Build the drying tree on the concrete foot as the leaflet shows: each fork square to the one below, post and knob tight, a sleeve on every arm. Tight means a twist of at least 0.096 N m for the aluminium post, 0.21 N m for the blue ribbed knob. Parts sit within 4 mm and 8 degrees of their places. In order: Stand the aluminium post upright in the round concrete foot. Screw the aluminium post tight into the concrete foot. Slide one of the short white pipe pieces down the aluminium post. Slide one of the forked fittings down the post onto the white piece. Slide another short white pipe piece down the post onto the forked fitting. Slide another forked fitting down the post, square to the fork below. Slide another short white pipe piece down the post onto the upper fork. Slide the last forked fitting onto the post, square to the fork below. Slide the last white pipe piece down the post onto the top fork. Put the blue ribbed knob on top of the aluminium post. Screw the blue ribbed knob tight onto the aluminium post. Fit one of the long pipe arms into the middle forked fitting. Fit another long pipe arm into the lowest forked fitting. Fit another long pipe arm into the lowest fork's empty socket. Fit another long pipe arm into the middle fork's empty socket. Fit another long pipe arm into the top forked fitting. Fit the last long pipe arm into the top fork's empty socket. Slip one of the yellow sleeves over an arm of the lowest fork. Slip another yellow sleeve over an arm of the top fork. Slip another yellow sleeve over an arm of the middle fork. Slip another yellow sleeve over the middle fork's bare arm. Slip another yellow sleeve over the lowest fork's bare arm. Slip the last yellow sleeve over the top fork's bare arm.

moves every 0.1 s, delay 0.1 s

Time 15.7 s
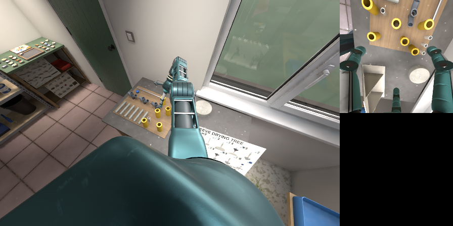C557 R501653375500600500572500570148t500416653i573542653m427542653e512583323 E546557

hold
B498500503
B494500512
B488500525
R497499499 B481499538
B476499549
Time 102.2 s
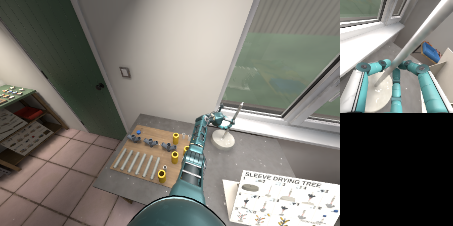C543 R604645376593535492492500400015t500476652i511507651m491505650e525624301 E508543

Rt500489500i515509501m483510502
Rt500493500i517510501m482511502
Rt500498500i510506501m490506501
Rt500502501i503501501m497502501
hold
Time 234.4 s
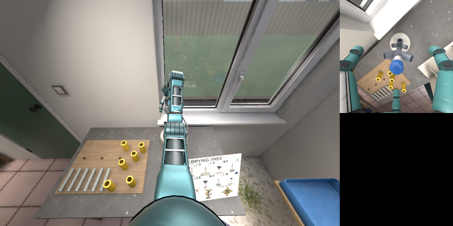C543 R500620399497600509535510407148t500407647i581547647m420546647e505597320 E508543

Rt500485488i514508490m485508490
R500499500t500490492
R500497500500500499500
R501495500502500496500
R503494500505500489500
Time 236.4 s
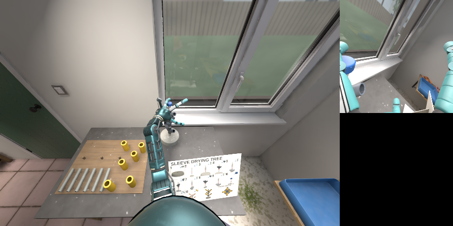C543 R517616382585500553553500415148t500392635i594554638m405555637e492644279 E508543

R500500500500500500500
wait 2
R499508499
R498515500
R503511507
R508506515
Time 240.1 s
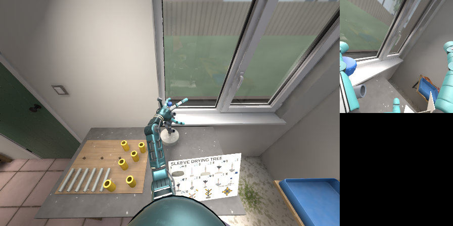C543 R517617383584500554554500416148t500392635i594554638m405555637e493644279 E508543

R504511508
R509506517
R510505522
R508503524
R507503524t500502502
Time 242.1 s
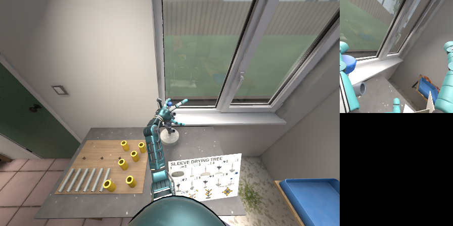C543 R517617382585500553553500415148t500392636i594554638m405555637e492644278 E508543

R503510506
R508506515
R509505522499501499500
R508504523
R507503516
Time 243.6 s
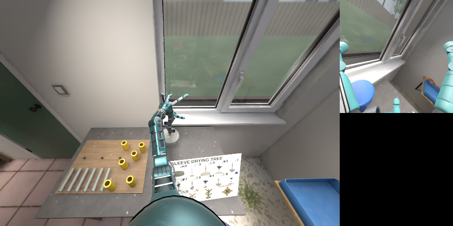C543 R520618400585500553553501415148t500393636i594554638m405555637e493636291 E508543

R501492481
R497496467t500499500
R491498462t500498499
R488500465
R491508478t500499499
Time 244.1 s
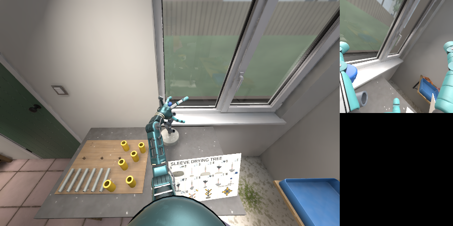C543 R518616385585500553553501415148t500392636i594554638m405555637e492643280 E508543

R497515493
R504511508
R509506517
R510504522
R509503524t500502501
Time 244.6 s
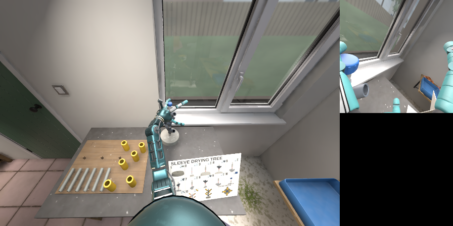C543 R519619388584499554554502416148t500390634i594554638m405555637e493642282 E508543

R508502524
R507502523t500503502
R508502524
R508501522
R506496512t500502502
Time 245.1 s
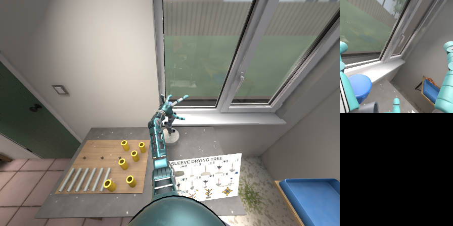C543 R520619400584500554554502416148t500392635i594554638m405555637e493636291 E508543

R504491498
R501492481
R496496468t500499500
R491498462t500499499
R488500465t500499499
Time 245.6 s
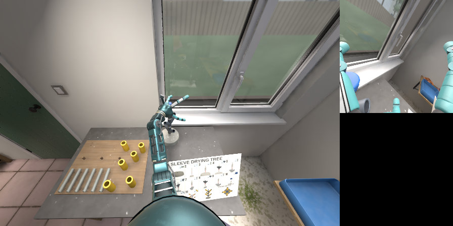C543 R519616388585500553553501415148t500392636i594554638m405555637e492642283 E508543

R492508479
R497515494
R504511508
R509506516
R510504521
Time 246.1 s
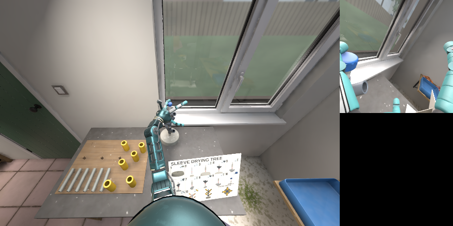C543 R518619386584499554554502416148t500390634i594554638m405555637e493643280 E508543

R508503523
R508503524
R508502524t500503502
R508502524
R508501522t500503502
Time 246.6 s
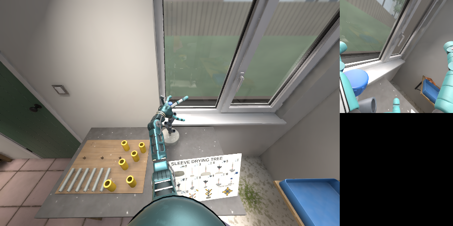C543 R520619397584500554554502416148t500391635i594554638m405555637e493638289 E508543

R506496512t500502502
R504491499
R501492482
R496496468t500499500
R491498462t500499499
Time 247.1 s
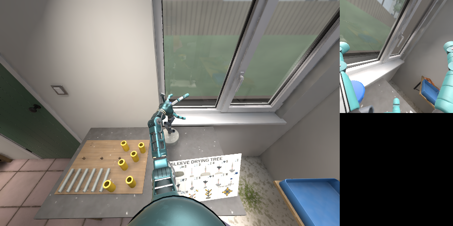C543 R520616392585500553553500415148t500393636i594554638m405555637e492640285 E508543

R489499465t500499499
R493500479
hold
R500500501
hold
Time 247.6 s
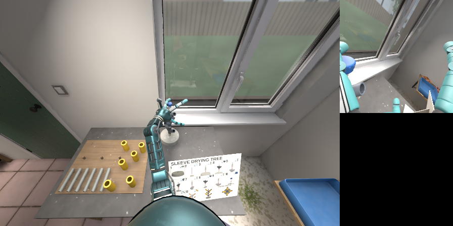C543 R517616383585499553553500415148t500392636i594554638m405555637e492644279 E508543

hold
hold
hold
hold
hold
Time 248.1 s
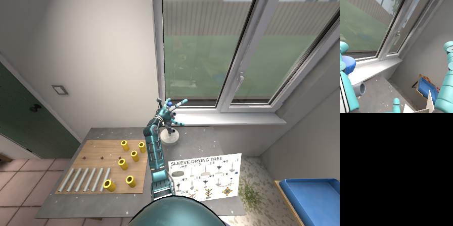C543 R517616383585499553553500415148t500392636i594554638m405555637e492644279 E508543

R499508499
R498515499
R503511506
R508505515
R509504521
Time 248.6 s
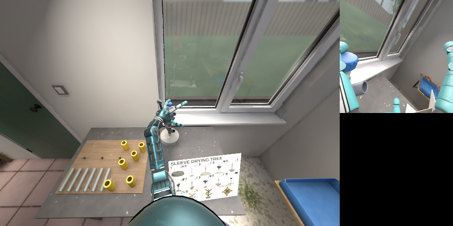C543 R518619386585499553553502415148t500391634i594554638m405555637e493643281 E508543

R508503524
R507503524
R507501523
R508501523
R508500521t500502502
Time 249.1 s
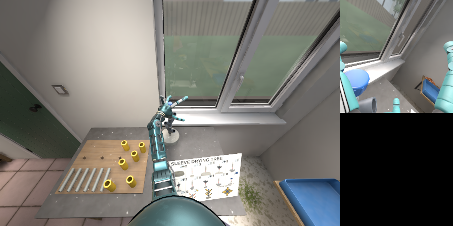C543 R520619397584500554554502416148t500391634i594554638m405555637e493637290 E508543

R506495511
R503491498
R500492481
R496496467
R492498462t500499499
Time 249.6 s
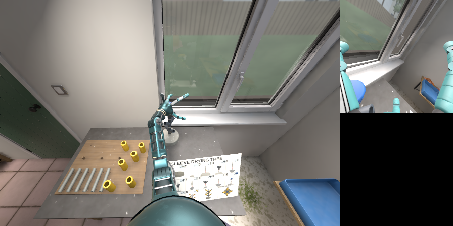C543 R520616392585500553553500415148t500393636i594554638m405555637e492640285 E508543

R489500465
R491508478
R496515493
R504511508
R509506517
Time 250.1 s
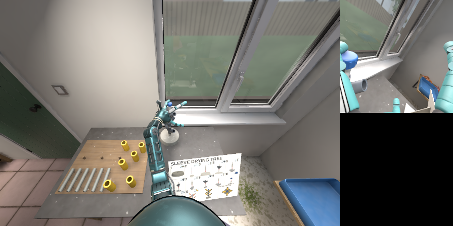C543 R517619384585499553553502415148t500391635i594554638m405555637e493644279 E508543

R510504521
R508502523
R507502524t500503502
R507502524
R508502523t500503502
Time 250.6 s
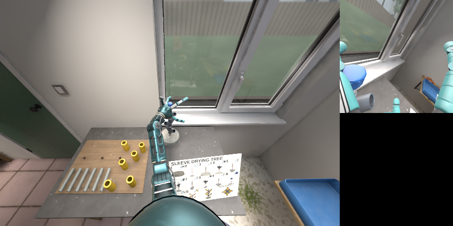C543 R519619395584499554554502416148t500391634i594554638m405555637e493639287 E508543

R507501522
R506495512t500502502
R504491498
R501492481
R496496468t500499500
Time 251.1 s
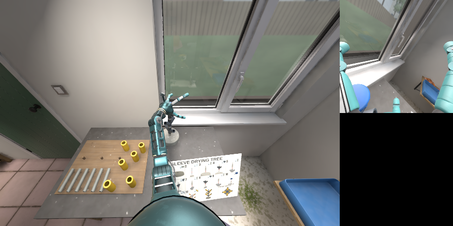C543 R520617396585500553553501415148t500393637i594554638m405555637e492638288 E508543

R491498462t500499499
R488500465t500499499
R491508478
R497515493
R505511508
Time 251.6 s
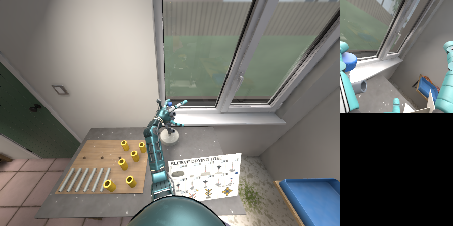C543 R516619382585499553553501415148t500392636i594554638m405555637e493644278 E508543

R509506517
R509504522
R508503524t500501501
R507502524
R507502523t500502502
